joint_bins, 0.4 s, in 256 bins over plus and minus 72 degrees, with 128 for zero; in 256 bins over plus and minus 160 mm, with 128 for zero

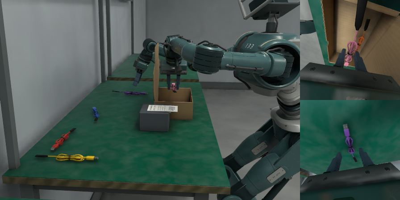R joints 68 29 -49 75 50 -95 33, 632 -235 70, 35 -3 -94, 5 100 -1, 54. L joints 98 34 -89 105 104 -75 -18, 430 37 116, 0 -34 -94, 100 2 -1, 27. Torso joints 256. Base. Camera 402 1422 441, 9 -96 -27, -100 -10 0

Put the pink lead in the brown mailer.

128 128 128 128 128 128 128 125 129 122 127 124 128 129 130 41 128 128 128 128
